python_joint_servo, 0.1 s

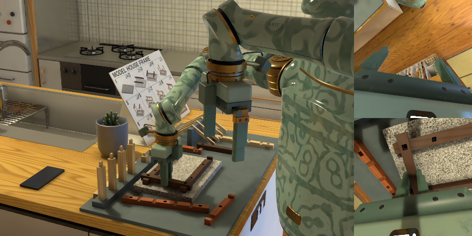R joints 77 80 -96 122 100 -86 -67, 337 -373 54, 0 0 -100, -69 -72 0, 17. L joints 137 29 -107 100 162 -109 100, 398 117 379, 0 0 -100, 0 100 0, 110. Torso joints 426. Base. Camera 771 872 732, -33 -88 -34, -94 35 1
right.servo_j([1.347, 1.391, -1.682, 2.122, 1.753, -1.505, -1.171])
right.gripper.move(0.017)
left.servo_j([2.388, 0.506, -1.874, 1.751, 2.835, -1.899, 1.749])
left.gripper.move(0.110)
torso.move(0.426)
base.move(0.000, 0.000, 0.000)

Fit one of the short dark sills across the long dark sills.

right.servo_j([1.342, 1.388, -1.683, 2.118, 1.745, -1.497, -1.173])
right.gripper.move(0.000)
base.move(0.000, 0.000, 0.001)
